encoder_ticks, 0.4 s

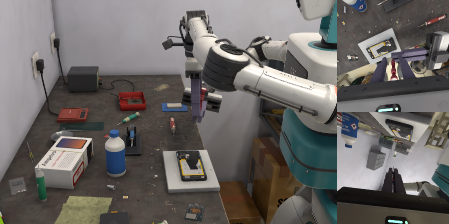R joints 44 76 -71 113 -2 46 54, 384 -117 148, 13 99 0, -98 13 -16, 5. L joints 105 -8 -85 74 106 -97 -104, 386 -110 179, -5 1 -100, -13 -99 0, 40. Torso joints 276. Base. Camera 432 973 646, 3 -91 -41, -100 -4 1
2547,2908,1238,3337,2028,2574,2658,5,3240,1961,1076,2889,3259,939,863,40,276,0,0,2048

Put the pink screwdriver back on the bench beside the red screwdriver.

2547,2908,1238,3337,2029,2574,2658,0,3239,1950,1076,2849,3254,932,836,40,276,0,0,2048
